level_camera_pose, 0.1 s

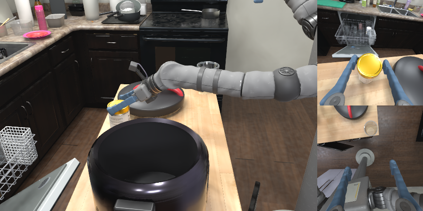R 382 202 1265, 0 100 0, 3 0 100, 124. L -162 511 949, -78 56 28, 34 0 94, 83. Camera 1543, -1 48 88, 100 3 0
R596551566500600500503500600124 L460628487422556528534500594083

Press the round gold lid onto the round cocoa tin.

R595551566 L460626487423557528534500594073
